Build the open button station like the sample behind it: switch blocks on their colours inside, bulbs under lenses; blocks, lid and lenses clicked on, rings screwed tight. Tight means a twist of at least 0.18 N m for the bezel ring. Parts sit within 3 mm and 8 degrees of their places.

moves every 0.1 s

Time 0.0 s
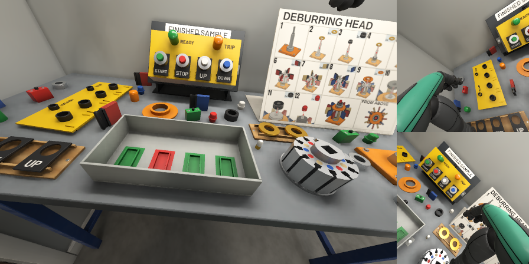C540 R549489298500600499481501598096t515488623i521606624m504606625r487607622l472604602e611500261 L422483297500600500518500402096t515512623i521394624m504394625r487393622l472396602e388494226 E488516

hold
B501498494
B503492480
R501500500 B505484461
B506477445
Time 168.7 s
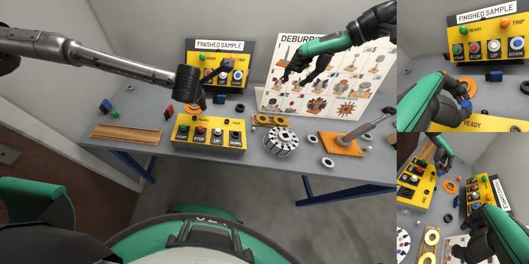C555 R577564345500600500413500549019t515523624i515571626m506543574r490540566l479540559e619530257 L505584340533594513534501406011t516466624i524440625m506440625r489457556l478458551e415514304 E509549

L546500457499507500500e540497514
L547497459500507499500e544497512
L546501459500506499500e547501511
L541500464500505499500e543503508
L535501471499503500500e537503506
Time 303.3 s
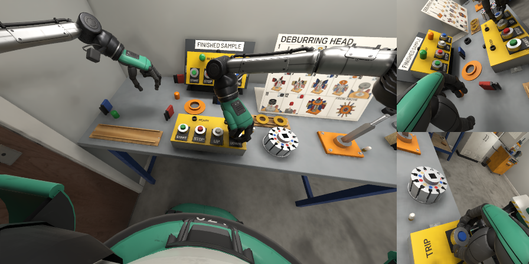C555 R533595317501600500557499418030t514524624i524568626m506569624r490543557l478542552e579522291 L449580365500600500403500478046t515484624i524423626m506423626r490460566l479461560e391519288 E509549

Rt502518495i498489497m500493498
Rt502516496m500494498
Rt502510498i499493498m500498499
Rt502508499
R500500500500506500500i499494499m500498500
R500501500500517500500t502510498i499493498m500497499e502502500
R500501500500532500500t502511497i499492498m500496499
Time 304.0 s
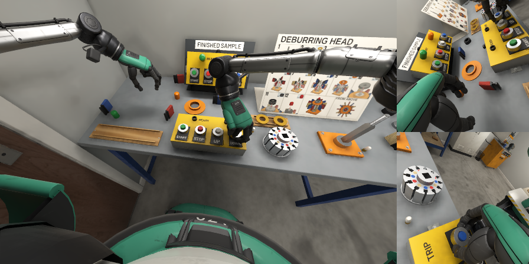C555 R533596317502600500544499410031t514524624i524569625m506570625r489543556l478541551e579523291 L449580365500600500403500478046t515484624i524423626m506423626r490460566l479461560e391519288 E509549

R500501500500547500500t502511498e519507493
R501501500500557501500t502513497i498490498m500495499e529507488
R501501500500561501500t502519495i498488497m500492498
R501501499500562501500t503520495i498487497e541502477
R500502499500562501500
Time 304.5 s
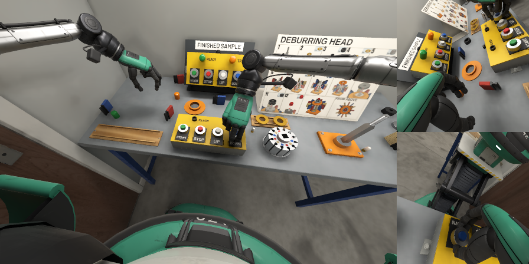C555 R533596317501600499450499414030t514524624i524568625m507569625r489543556l478541551e593526285 L449580365500600500403500478046t515484624i524423626m506423626r490460566l479461560e391519288 E509549

R500502500500562501500t503518496i498489497m500493498e544496466
R500502500500562501500t503517496m500494498
R501502500500562501500t502516497i498490498m500495499e538493461
R501502500501562501500t502514497i498491498m500496499
R500502500501555501500e523481467
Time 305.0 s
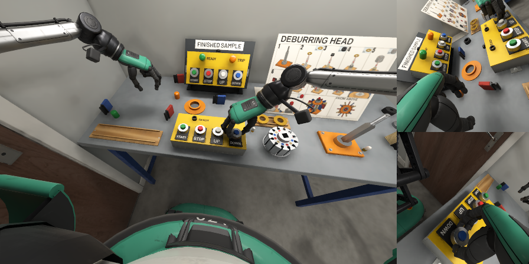C555 R533596317500600499400500502030t515524624i524569626m507569625r489543556l478541551e612522267 L449580365500600500403500478046t515484624i524423626m506423626r490460566l479461560e391519288 E509549

R500501499501544501500t502512498i498491498m500497499
R500502500500535501500t502511498i498492498
R500502500500531500500t501510498
R500502500500530500500e499483495
R500502499500530500500t501511498e505500493
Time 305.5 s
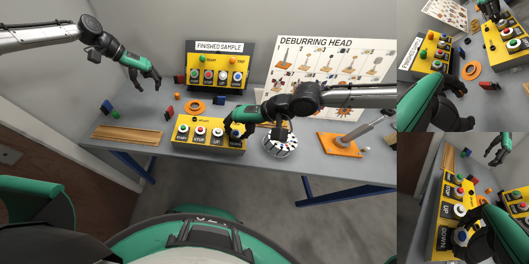C555 R533596317498600500418499557031t514523624i524568625m507569625r489543556l478541551e615512260 L449580365500600500403500478046t515484624i524423626m506423626r490460566l479461560e391519288 E509549

R500502499500530500500t502513497e509519494
R500501500500530500500t503516497i499491498m500495499e509528495 Le500499500
R500501500501534500500t504517496i499490498
R500501500501542500500m500494499
R500500501501549500500
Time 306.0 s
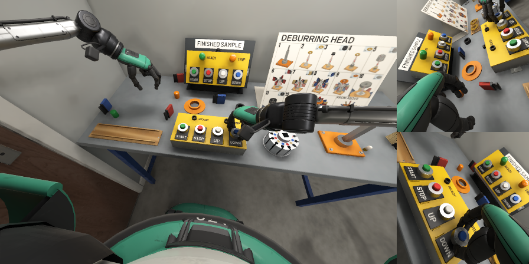C555 R532595316498600501466499594030t514524624i524568626m507570625r489543556l478541551e617521259 L449579365500600500402500478046t515484624i524423626m506423626r490460566l479461560e391518288 E509549

R500500501500555500500t503514497i498490498m500495499e474508537
R500500501500559500500t503512498i498491498m500496499
R499500501500561499500t503511498i498492498m500497499e456509549
R499501500500562499500t503509498i499494498m500498499e451513546
R499501500499562499500t503507499i499495499m500499500e449505540
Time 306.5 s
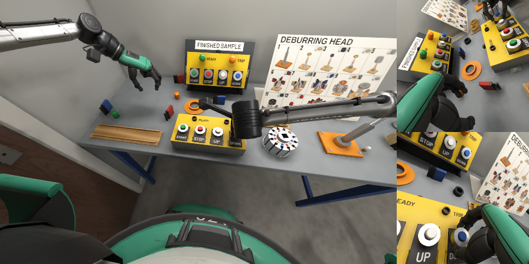C555 R533596317499600502562499579031t514523624i524568625m507570625r489543556l478541551e601526279 L449580365500600500402500478046t515484624i524423626m506423626r490460566l479461560e391518288 E509549

R499501499499562499500t503506499i499496499m499500500r500499501l501500501e449486533
R499501499499561499500t503509499i499494499m500498500r500499502e447468526
R500501499499558499500t503513497i499492498m500495498r500500501e452461517
R500500500499539499500t502514497i499491498e468474509 Le501504500
Rr500501499l500500499
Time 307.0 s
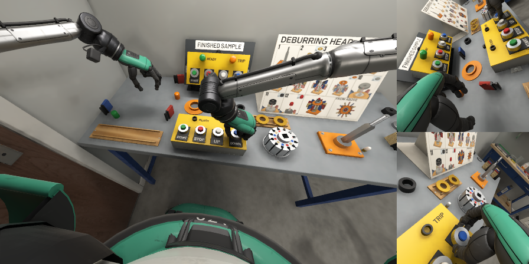C555 R533596317501600502600498504030t515524624i524569626m506570625r490543557l478541552e579515290 L449580365500600500403500478046t515484624i524423626m506423626r490460566l479461560e391518288 E509549

R500500499499503500500
Rr500500499
hold
Rt501506499i499495499m500498499
R500499499500498500500t499500500i500499500m500500501
R500499499500495500500t500499500i500501500m500501500
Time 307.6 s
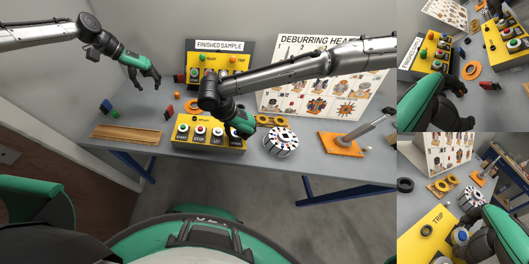C555 R533596317501600501600499504031t515523624i525569626m507571625r490543556l478541551e578514290 L449580365500600500403500478046t515484624i524423626m506423626r490460566l479461560e391519288 E509549

R500499499500491500500t500498500i500502500m500502500
R500499499500478500500t500498500i500502500m500502500
R500499500500459500500t500497500i500502500m500503500e515485490
R500499500500445500500t500495500i499506500m500505500r500500503l501499503
R501499500500439499500t500496500m500504500r500499504l500499503e533479478
